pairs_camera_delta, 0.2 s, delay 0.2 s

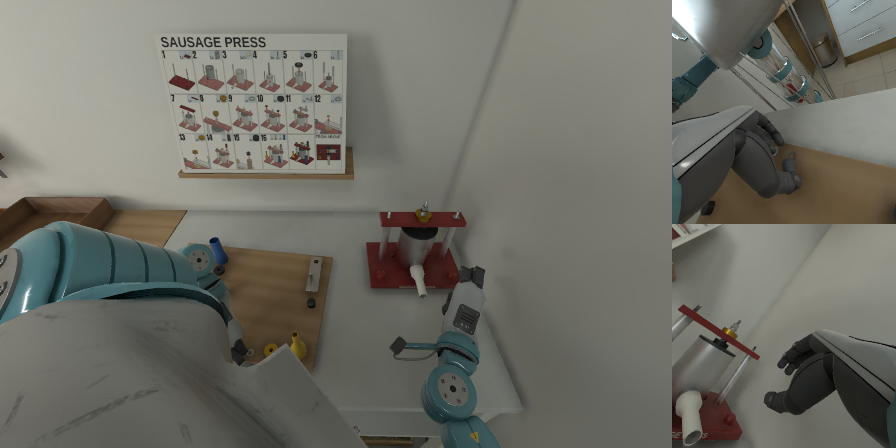R 253 127 556, 34 -12 93, 37 -90 -25, 40, tips 15 19 124, 21 74 125, 4 74 125. L -226 278 599, 0 74 67, -68 -50 54, 13, tips 17 -27 106, 18 -67 108, 6 -43 74. Base. Head 47 42. Camera 626, 0 -74 -67

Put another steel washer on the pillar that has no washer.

R: position x=+0 y=+0 z=+0 grip=+1 thumb thumb_x=+0 thumb_y=+0 thumb_z=+0 middle middle_x=+0 middle_y=+0 middle_z=+0 | L: position x=+0 y=+11 z=+10 rotation rx=+0.1 ry=+0.0 rz=+0.0 grip=-1 thumb thumb_x=+0 thumb_y=-1 thumb_z=+0 index index_x=+0 index_y=+1 index_z=+0 middle middle_x=+0 middle_y=+0 middle_z=+0 | base forward=+0 left=+0 turn_left=+0.0
